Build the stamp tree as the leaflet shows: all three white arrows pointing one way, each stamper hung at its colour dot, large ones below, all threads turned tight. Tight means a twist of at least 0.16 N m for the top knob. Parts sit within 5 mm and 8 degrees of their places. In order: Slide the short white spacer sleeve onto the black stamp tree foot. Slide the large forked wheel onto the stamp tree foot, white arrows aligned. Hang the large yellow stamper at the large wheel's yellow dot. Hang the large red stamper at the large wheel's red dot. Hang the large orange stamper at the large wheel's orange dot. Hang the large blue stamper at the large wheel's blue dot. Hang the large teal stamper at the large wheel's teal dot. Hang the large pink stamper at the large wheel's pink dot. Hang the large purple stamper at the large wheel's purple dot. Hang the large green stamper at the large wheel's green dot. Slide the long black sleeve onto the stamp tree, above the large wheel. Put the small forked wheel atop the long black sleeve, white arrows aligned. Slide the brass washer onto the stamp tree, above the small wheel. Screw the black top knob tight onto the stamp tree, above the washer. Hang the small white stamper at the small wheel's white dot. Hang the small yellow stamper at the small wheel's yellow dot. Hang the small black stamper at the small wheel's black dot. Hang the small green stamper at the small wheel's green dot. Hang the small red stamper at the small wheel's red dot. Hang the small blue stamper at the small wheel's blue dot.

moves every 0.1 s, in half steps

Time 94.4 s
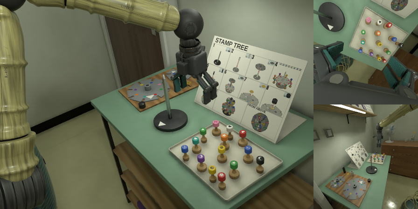C533 R511636463500600500569500428112e400534450

hold
R500494500
R500482500e500482500
R498466501e500464500
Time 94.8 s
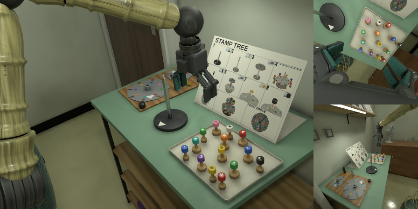C533 R511633463500600500569500428112e400533450

R498452501e499456498
R498450501e497458499
R500454500e497458499
R500458500e500458500
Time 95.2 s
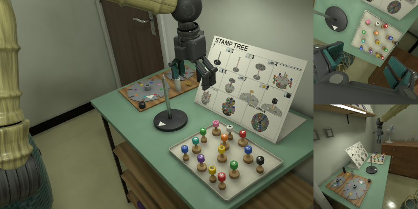C533 R511622463500600500569500428112e399523450

R500458500e500458500
R500462500e503460501
R500474500e503464503
hold
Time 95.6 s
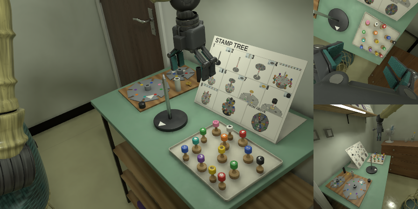C533 R511615463500600500569500428112e400514450

hold
hold
hold
R498498501
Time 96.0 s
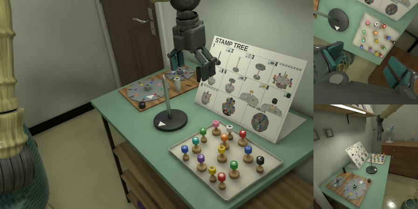C533 R511616463500600500569500428112e400514450

B502500500
B510500500
B519500500
B521500500
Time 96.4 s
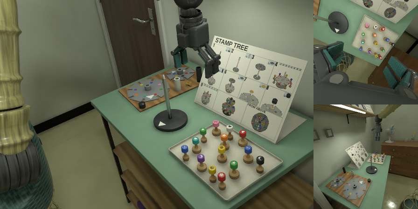C533 R515616467500600500569500428112e403514453

B513500500
hold
hold
hold
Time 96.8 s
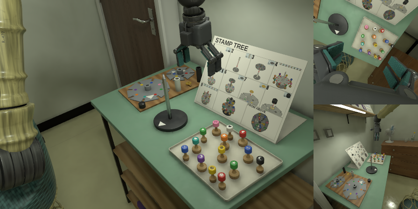C533 R516615468501600500569500428112e405514455

hold
hold
hold
hold
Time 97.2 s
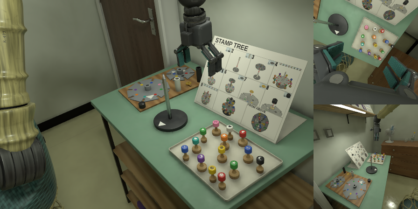C533 R516616468500600500569500428112e405514456

hold
hold
R496504512501496497460
R492512531503492497460
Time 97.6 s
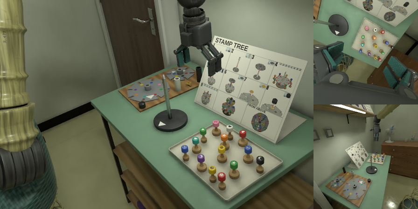C533 R516617470501600501571500429107e405514456

R485522554507486495460
R481528572510480492460
R479532584511476490472e491500503
R477536591513474489500e497502503
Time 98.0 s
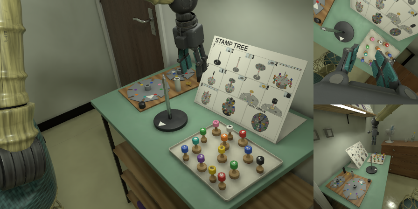C533 R512623487507599508581499441046e404514456

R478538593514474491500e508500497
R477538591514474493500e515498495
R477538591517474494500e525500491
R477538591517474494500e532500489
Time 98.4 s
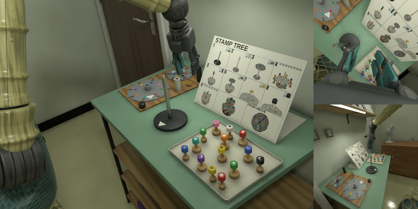C533 R508632507509598520591500458046e406514456

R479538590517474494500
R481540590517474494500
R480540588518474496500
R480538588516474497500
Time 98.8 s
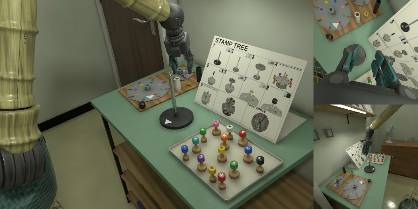C533 R504641527508594532597500477046e417516454

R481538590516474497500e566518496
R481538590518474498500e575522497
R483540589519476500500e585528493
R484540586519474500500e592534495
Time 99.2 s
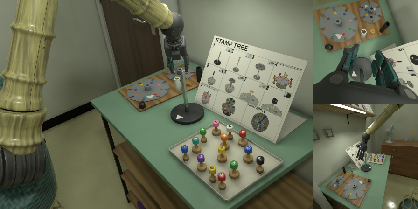C533 R500650546502590544600500496046e432521455

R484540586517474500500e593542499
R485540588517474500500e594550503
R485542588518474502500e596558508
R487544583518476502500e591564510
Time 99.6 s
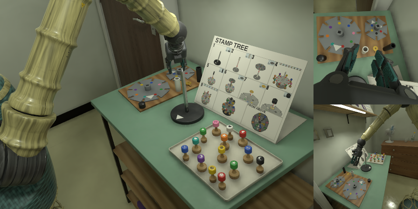C533 R497659566492584553599500516046e451531457

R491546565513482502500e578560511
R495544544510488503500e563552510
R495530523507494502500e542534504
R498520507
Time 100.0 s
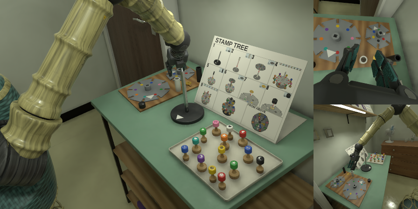C533 R496667574486581557597500523046e463542460

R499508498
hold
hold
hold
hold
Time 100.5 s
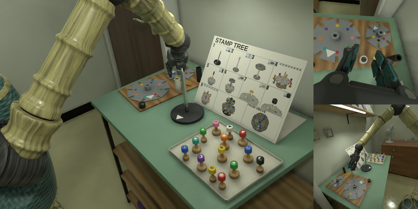C533 R496668574487581557597500523046e465543459

R501514502
R501530502500498500500
R501544502
R502548499
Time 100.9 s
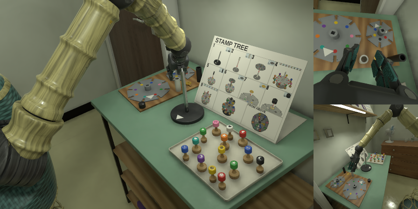C533 R496674574486581557597500524046e468546460

R500550500
R498546501
R498536501
R499522498
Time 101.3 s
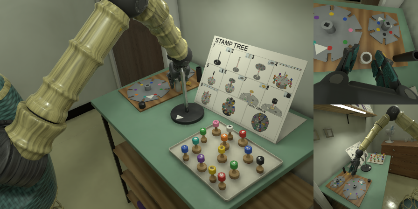C533 R496684574486581557597500524046e473553462

R499510498
hold
hold
R500498500499500498460
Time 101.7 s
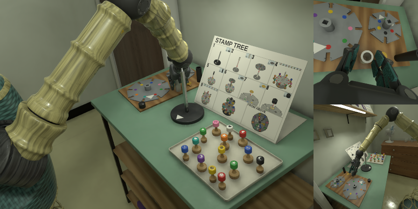C533 R496685574486581557597500524046e474554461

R500498500500500500460
R498498501500500500460
R500500500500500500468
hold
hold
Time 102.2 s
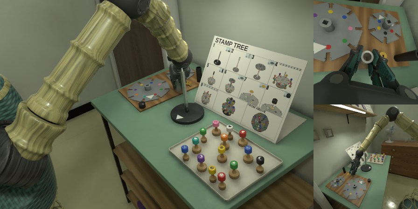C533 R496685574486581557597500524025e474554462

hold
hold
R498486501e486488503
R499466498
R498442488500498500500
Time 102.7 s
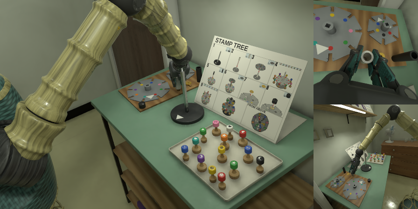C533 R496680573486581557597500524025e472551461

R496426476500492500500
R492422454500486500500
R487426434500480500500e482448436
R486430424498476501500e486450431
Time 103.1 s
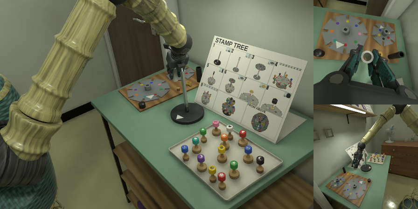C533 R494664562480581556594499535025e467540450

R487432422498474501500e489456427
R487432422498474501500e487460426
R487432422498474501500e485464427
R487432422498474501500e485466427
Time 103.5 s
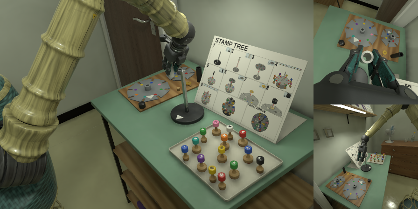C533 R491649545470581550585499552025e464531433

R485432422498474501500e483468428
R485434422499474503500e481470428
R487434422499474503500
R488436424498476501500
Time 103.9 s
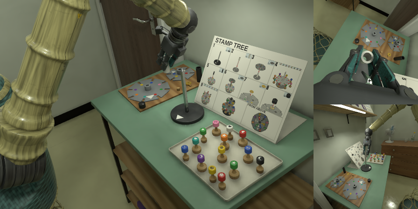C533 R488634528461581544574499567025e460524417

R487442426498476501500
R489462438498480501500
R493484456498484501500
R496504478
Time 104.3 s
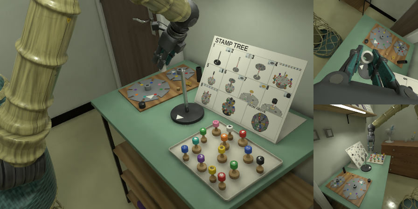C533 R485627516456581538565500576025e458522404

R500514494e503502503
R498510501500498500500e501500508
hold
hold
hold
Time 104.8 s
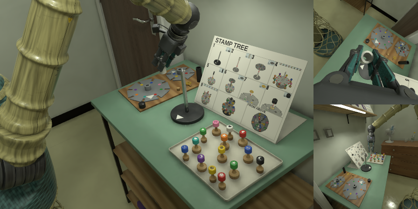C533 R485629516455581538564500577025e458522405

hold
R513496508
R531490516
R554486527
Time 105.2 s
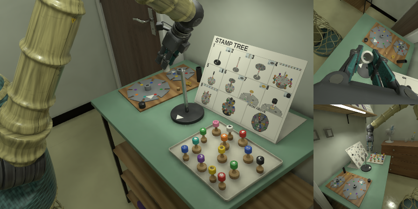C533 R490628518455581538564500577025e460523407

R570484535
R565494534e529524539
R552506528e523522536
R529514515500502500500
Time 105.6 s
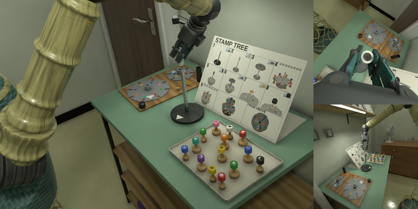C533 R503627524455581537564501577025e466528414

R508516504
hold
hold
hold
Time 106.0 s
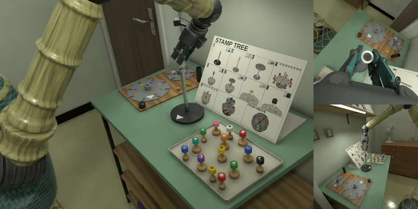C533 R504629524455581538565500576025e467529415

hold
R500500500
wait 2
R498510501
R498520501
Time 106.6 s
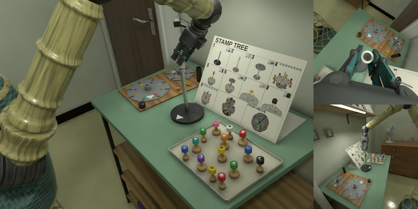C533 R503631524455581538565500576025e467529415

R500524500
R500524500
R498522501
R498522501
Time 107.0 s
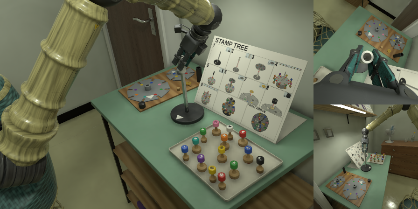C533 R503636524455581538565500576025e470531416

R500534500
R500552500
R500572500e525524517
R500586500e531530521
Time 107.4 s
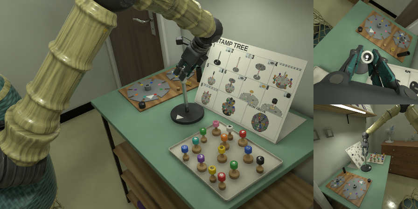C533 R504649524455581537564501576025e474535419

R500592500e535536521
R500592500e537540521
R500592500e537544521
R500590500e535544520
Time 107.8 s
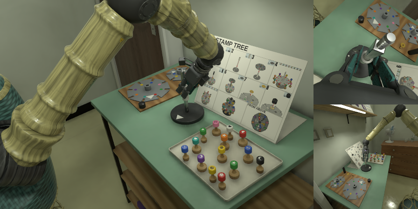C533 R504670525455581537564501576025e482544423

R500580500e532540518
R500566500e526534514
R499544498e518524509
R499524498e510514505
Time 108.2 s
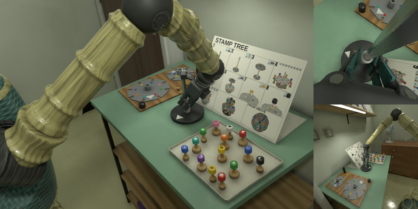C533 R504682524455581538565501576025e488552427

R500508500
hold
hold
hold
R495498498
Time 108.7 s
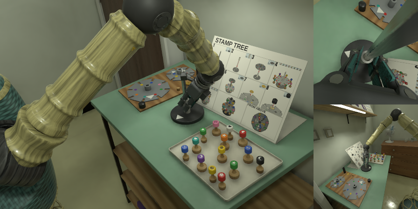C533 R504683524455581538565500576025e489553427

R487498494
R479498488
R472500482
R470500481
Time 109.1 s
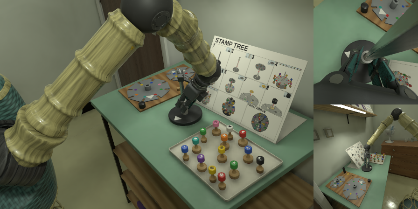C533 R500683522456581538565500576025e488551425

R471500483
R471500483
R471498483
R474498486
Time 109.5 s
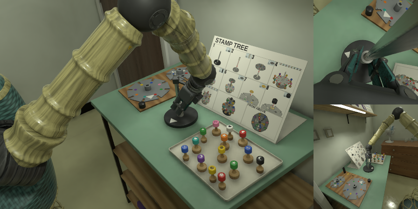C533 R495683519456581538565500576025e487549422

R479500488
R485500493
hold
hold
R487500494
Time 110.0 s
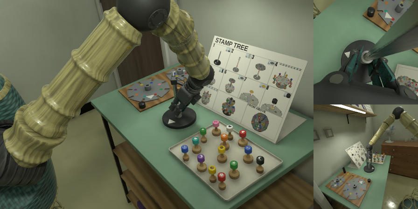C533 R494683519456581538565500576025e487549421

R485500493500498500517
R485500493
hold
hold
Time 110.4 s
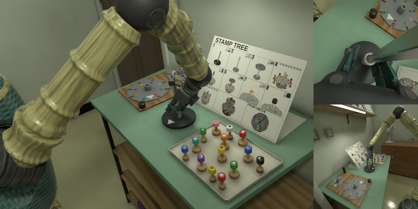C533 R492683517456581538564500576042e487548420

hold
hold
R500498500
hold
hold
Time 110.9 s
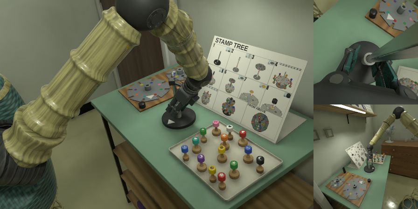C533 R492683517455581538564500577042e487548420

R508488499e494494502
R520474497e490488495
R531452485e484480480
R540436475e480472469
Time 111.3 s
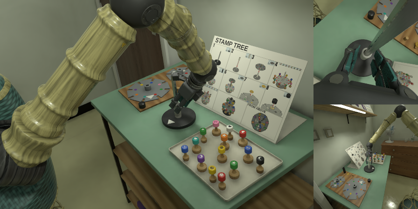C533 R498675515455581538564500576042e484545418

R550430486500496500500e484478478
R558436507498492501500e493494498
R560448536498486501500e504510530
R554458562500482500508e510522558
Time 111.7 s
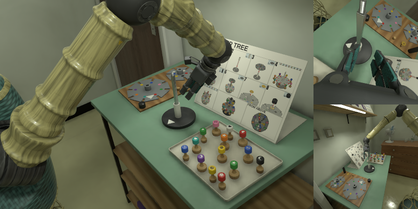C533 R510662519452581534558500581042e483543418

R527470582500478500500e508528576
R492484592500476500500e504530583
R460498591500476500500e495524582
R441508585500478500500e489520578
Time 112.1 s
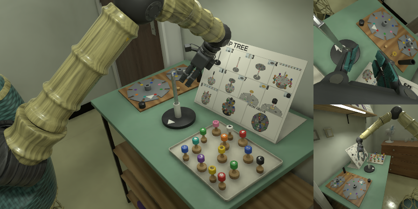C533 R507659537447581524543501590050e483549435

R428516579502482499500e486516569
R424518572503484501500e482514564
R422518568501484502500
R423520570500484500500
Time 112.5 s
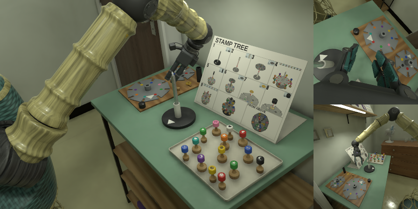C533 R491663554444581517530501595050e480553450

R423520570502486499500
R420520569502486499500
R422518568502484499500e471520568
R422520568500484500500e468522571
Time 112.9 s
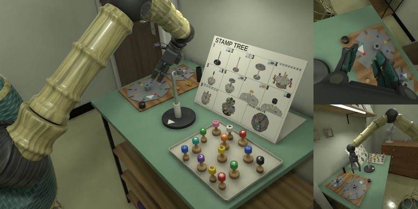C533 R474668569443581511519500598050e474557465

R422522568501484502500e469528568
R425524565501486502500
R440530553500488500500
R456534537502492499500
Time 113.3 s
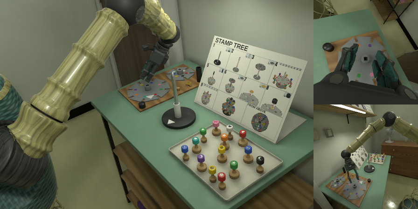C533 R460674583442581504508501600050e468564480

R479528518
R495518504
R500508500500500500500
R500502500
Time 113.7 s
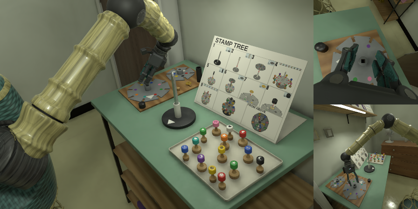C533 R458677584442581504507500600050e468567483

hold
hold
hold
R500512500
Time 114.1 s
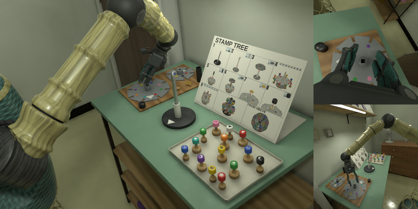C533 R459678584442581504507500600050e468567483

R500526500
R500538500
R500540500
R498532501
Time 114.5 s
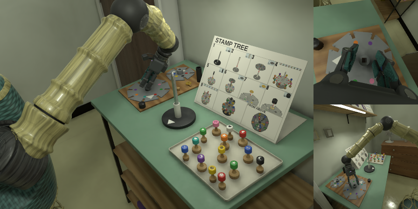C533 R459685584442581504507500600050e469571485

R500518500
R499508498
hold
hold
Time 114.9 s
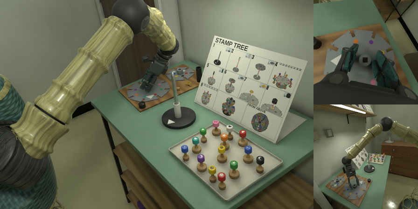C533 R459687584442581504507500600050e470573485

R500500500500500500460
R500500500500500500460e495498504
R500500500500500500460
R498500501500500500490
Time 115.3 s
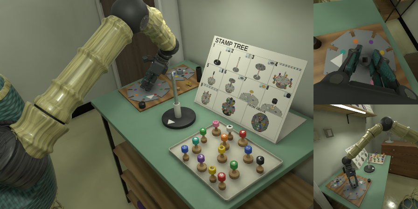C533 R459687584442581504507500600031e469572486

R498500501500500500490
R500500500500500500490
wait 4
R500482500
R500462500
